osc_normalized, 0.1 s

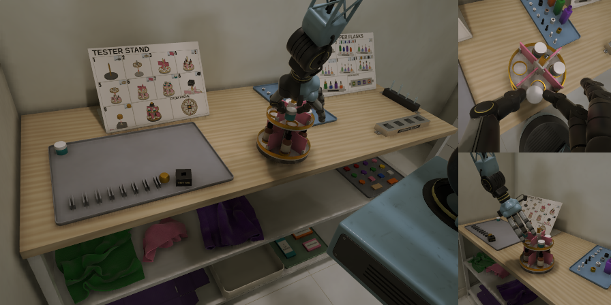R 596 -141 212, 32 -40 -86, -65 -75 11, 29, tips 0 -27 175, 30 96 176, 0 25 178, -30 94 176. Camera 40 601 684, 60 -53 -60, -60 -79 10

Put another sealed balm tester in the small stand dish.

[0.000, -0.037, -0.011, 0.000, 0.000, 0.000, 0.82, 0.000, 0.000, 0.000, 0.000, 0.000, 0.000, 0.000, 0.000, 0.000, 0.000, 0.000, 0.000]
